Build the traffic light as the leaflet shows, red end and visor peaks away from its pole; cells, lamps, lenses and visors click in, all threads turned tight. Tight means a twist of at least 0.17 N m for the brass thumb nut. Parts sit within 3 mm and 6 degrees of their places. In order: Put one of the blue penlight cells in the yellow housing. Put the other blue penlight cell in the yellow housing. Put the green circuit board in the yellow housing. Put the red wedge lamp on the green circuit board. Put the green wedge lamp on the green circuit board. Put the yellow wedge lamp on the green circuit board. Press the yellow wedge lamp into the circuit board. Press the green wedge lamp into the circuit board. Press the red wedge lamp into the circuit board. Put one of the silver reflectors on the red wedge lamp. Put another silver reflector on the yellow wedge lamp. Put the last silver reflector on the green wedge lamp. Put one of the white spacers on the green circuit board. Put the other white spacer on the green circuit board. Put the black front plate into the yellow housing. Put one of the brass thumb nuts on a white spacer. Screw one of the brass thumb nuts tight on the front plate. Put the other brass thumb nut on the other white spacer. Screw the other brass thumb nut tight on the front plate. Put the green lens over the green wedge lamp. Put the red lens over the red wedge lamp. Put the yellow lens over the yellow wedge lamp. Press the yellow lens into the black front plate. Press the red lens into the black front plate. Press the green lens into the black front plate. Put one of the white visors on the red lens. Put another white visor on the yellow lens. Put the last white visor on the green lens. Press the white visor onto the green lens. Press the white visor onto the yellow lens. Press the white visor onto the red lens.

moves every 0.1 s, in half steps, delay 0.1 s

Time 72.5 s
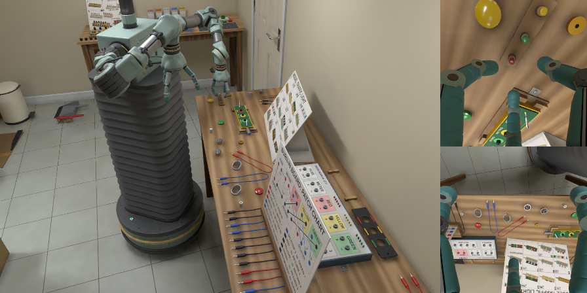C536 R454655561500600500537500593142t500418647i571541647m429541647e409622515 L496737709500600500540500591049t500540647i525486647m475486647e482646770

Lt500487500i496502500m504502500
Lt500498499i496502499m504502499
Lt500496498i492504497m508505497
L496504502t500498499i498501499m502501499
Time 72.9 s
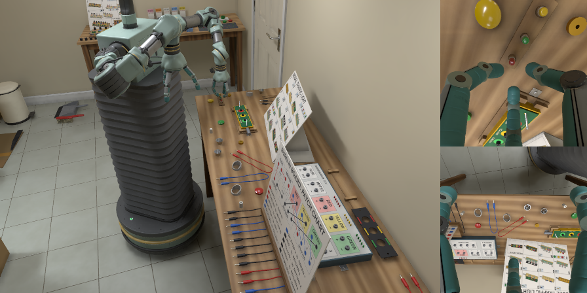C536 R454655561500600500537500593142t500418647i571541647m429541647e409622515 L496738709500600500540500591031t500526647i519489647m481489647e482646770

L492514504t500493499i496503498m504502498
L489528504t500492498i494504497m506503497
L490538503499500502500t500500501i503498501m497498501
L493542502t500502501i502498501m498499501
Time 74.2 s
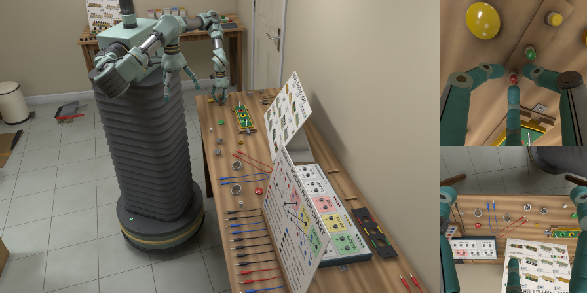C536 R454655561500600500537500593142t500418647i571541647m429541647e409622515 L495748710499600499540501591027t500522647i519489647m481489647e483650768

Lt500495500i495503500m505503500
Lt500495500i495503500m505503500
Lt500495500i495503500m505503500
Lt500495500i495503500m505503500
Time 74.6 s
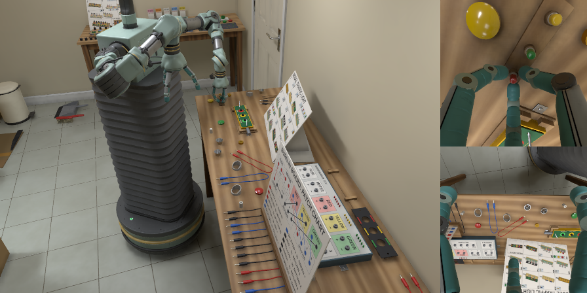C536 R454655561500600500537500593142t500418647i571541647m429541647e409622515 L495748710499600499540501591015t500516647i514492647m487492647e483650768

Lt500495500i495503500m505503500
Lt500495500i495503500m503502500
Lt500497498i496502497m504503497
Lt500494496i492505494m508505494
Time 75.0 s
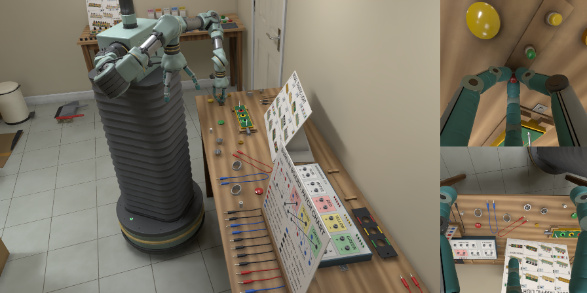C536 R454655561500600500537500593142t500418647i571541647m429541647e409622515 L495747710499600499540501591006t500511648i510494648m490494648e483650768

Lt500492495i489506493m511506493
Li490506494
Lt500493496
hold
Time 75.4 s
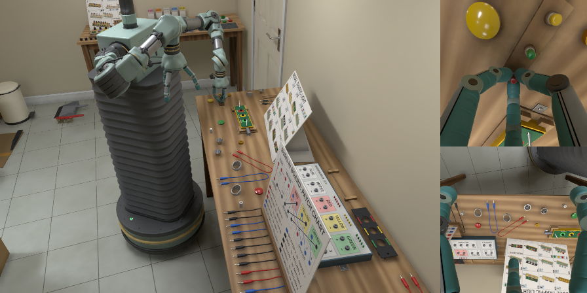C536 R454655561500600500537500593142t500418647i571541647m429541647e409622515 L495748710499600499540501591005t500510646i509495647m491495647e483650768

L497486500
L498464499
L509438489e503472500
L523416470
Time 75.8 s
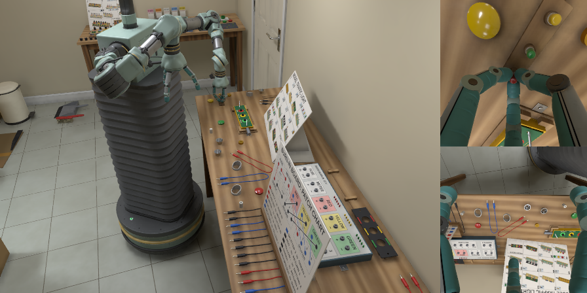C536 R454655561500600500537500593142t500418647i571541647m429541647e409622515 L495746710499600499540501591005t500510646i509495647m491495646e483650768

L544416443
L565432416500498500500
L582450397
L591464386500496500500
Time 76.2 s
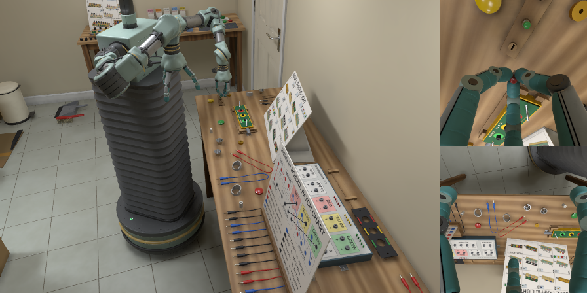C536 R454655561500600500537500593142t500418647i571541647m429541647e409622515 L500735703500600499540501592005t500510646i509495647m491495646e486645765

L593470382e584484381
L592474384500496500500e576490379
L578488401e561496391
L556510427
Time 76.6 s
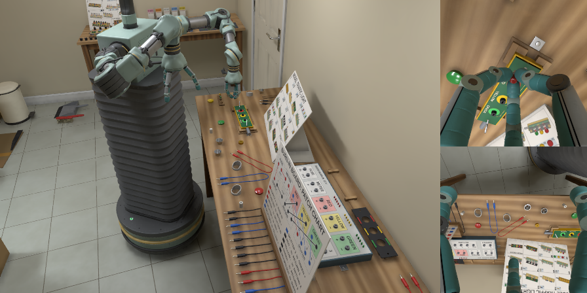C536 R455655561499600500537500593142t500418647i571541647m429541647e409622515 L515730686499600500539501592005t500510646i509495647m491495646e499643749

L531524456
L516522479
hold
hold
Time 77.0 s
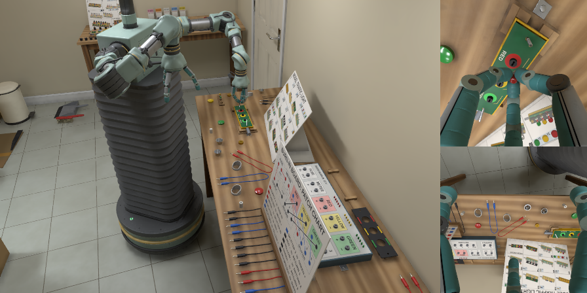C536 R454655561500600500537500593142t500418647i571541647m429541647e409622515 L522732676499600500538501593005t500510646i509495647m491495646e504644739

hold
L497498500
hold
L496506499501500498500
L493522500
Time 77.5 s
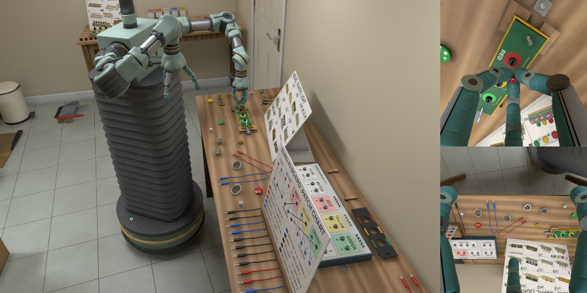C536 R454655561500600500537500593142t500418647i571541647m429541647e408622515 L522733676499600499538501593005t500510646i509495647m491495646e504645738

L493532500
L494536501
L497534500
L497532500
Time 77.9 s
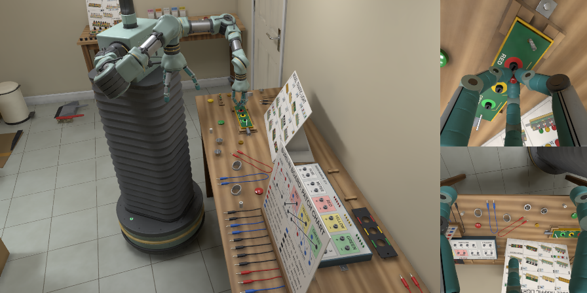C536 R454655561500600500537500593142t500418647i571541647m429541647e408622515 L522738676500600500538500593005t500510646i509495647m491495646e505647737

L497524500
L497516500
hold
hold
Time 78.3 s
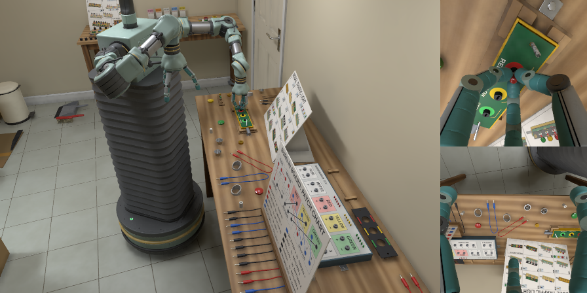C536 R454655561500600500537500593142t500418647i571541647m429541647e409622515 L522742676500600500538500593005t500510646i509495647m491495646e505650737

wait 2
Lt500497498i495502497m505503497
Lt500501500i499500500m501500500
Lt500501500i501499500m499499500
Lt500502500i502499500m498499500
Lt500503500i503498500m497498500
Lt500508500i507496500m492496500
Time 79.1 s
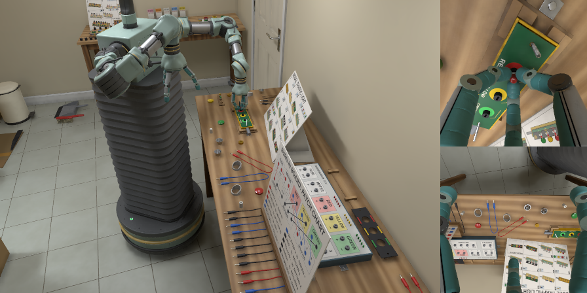C536 R454655561500600500537500593142t500418647i571541647m429541647e409622515 L522742676500600500538500593008t500513646i511494647m490494647e505650736

Lt500508500i508495500m492496500
hold
Li503498500m497498500
hold
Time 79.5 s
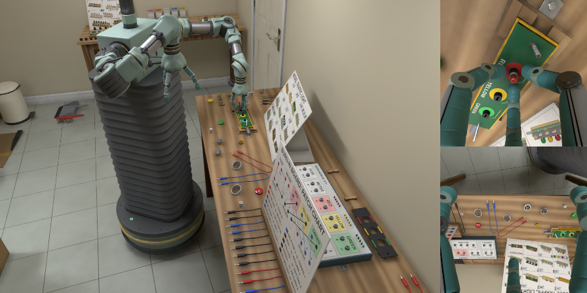C536 R454655561500600500537500593142t500418647i571541647m429541647e409622515 L522742676500600500538500593025t500521646i518490647m482490647e505650736

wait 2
L497486500
L497466500
L490444513
L478426531
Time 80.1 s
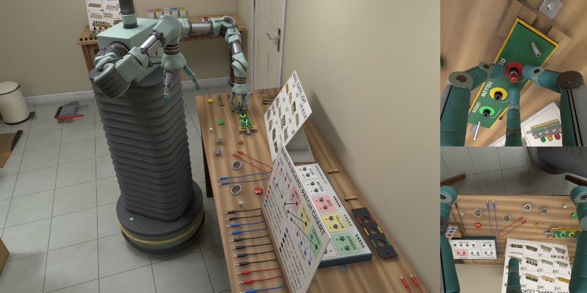C536 R454655561500600500537500593142t500418647i571541647m429541647e409622515 L522741676500600500538500593027t500521646i519489647m481489647e505650737

L461430561
L442452589e456466587
L429478609500502500500
L421498619
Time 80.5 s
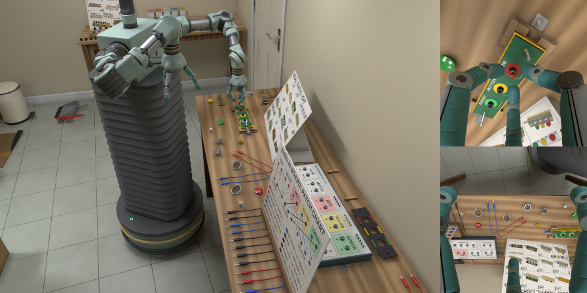C536 R454655561500600500537500593142t500418647i571541647m429541647e409622515 L518731683500600500538500593027t500521646i519489647m481489647e501644746

L419504622500504500500
L419506622
L419508622
L421512619
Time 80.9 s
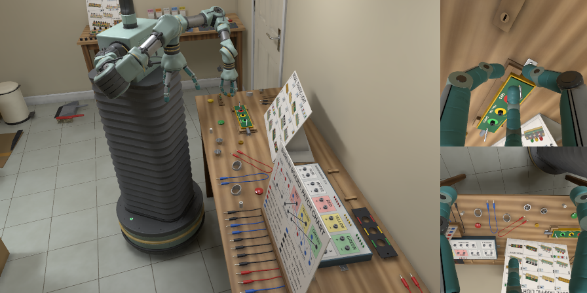C536 R454655561500600500537500593142t500418647i571541647m429541647e409622515 L506731701500600500539500592027t500521646i519489647m481489647e489643763

L433520600502502501500
L451532571
L471534541
L485526519
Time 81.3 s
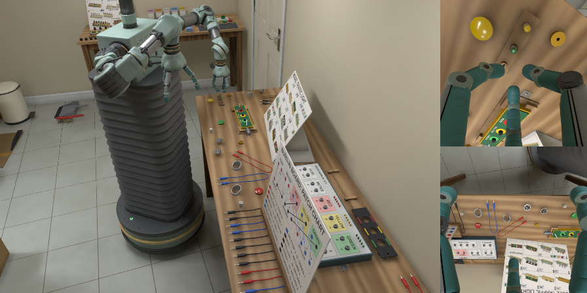C536 R454655561500600500537500593142t500418647i571541647m429541647e409622515 L496734717500600500540500592027t500521646i519489647m481489647e474644776

hold
hold
hold
hold
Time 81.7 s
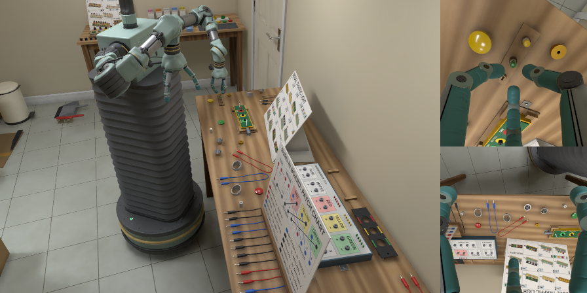C536 R455655561499600500537500593142t500418647i571541647m429541647e409622515 L494738719500600500540500592027t500521646i519489647m481489647e472645777

L497510500
L498524499498500499500
L498538499
L498544499
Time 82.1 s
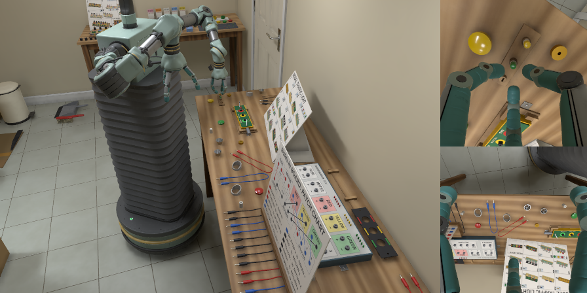C536 R454655561500600500537500593142t500418647i571541647m429541647e409622515 L494739720500600500540500591027t500521646i519489647m481489647e473646777

L497542500
L496538499
L497526500
hold
